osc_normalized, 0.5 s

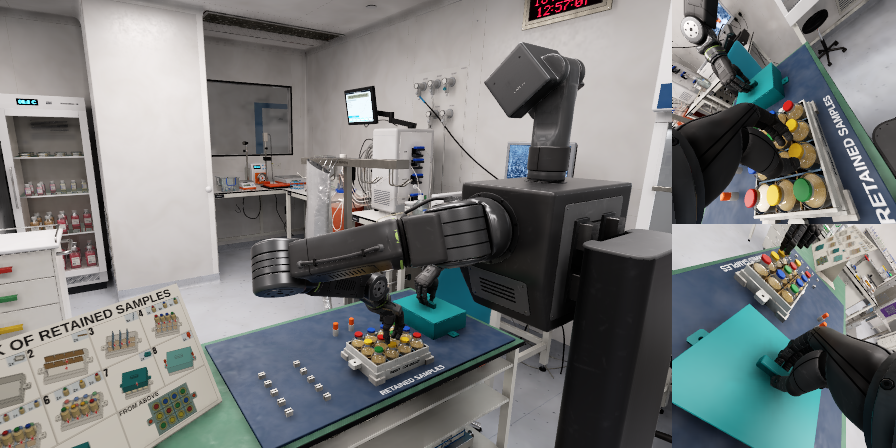R 512 -210 984, 0 -9 -100, 1 100 -9, 11, tips 12 28 105, 20 51 105, 6 51 105, -8 33 55, -18 33 49. L 366 74 1004, 0 0 -100, -30 95 0, 23, tips 12 -20 104, 20 -55 105, 5 -57 105, -9 -36 49, -18 -35 45. Base. Camera -328 695 1515, 82 -53 -22, -54 -84 1

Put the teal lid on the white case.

[-0.062, 0.160, 0.397, -0.018, 0.008, -0.513, 1.00, 0.000, 0.000, 0.000, -0.002, -0.007, -0.001, 0.000, 0.000, 0.000, 0.000, 0.000, -0.016, 0.003, 0.000, -0.008, 0.268, 0.084, 0.215, -0.001, 0.038, 0.549, 0.38, 0.003, -0.008, -0.001, 0.000, -0.013, 0.000, 0.000, 0.000, 0.000, 0.001, -0.001, 0.018, -0.004, 0.005, 0.013, 0.000, 0.000, 0.000]
